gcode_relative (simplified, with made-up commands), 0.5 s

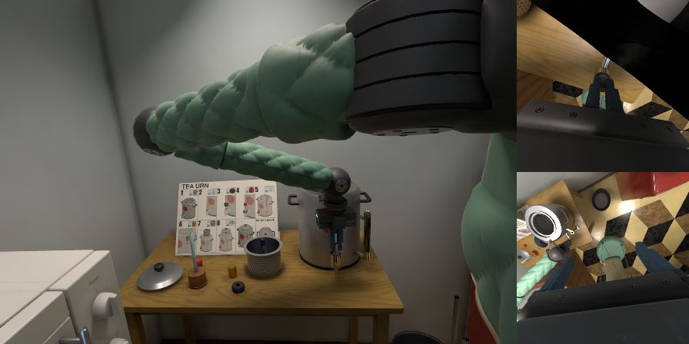R 687 1 705, 0 0 -100, 0 -100 0, 110. L 565 328 131, 0 0 -100, 30 -95 0, 10. Base. Camera -262 317 595, 93 27 -25, 26 -96 -8

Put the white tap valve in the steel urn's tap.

T2 G91 G1 X0.2 Y0.3 Z-4.3 A0.0 B0.0 C0.0 S35.5
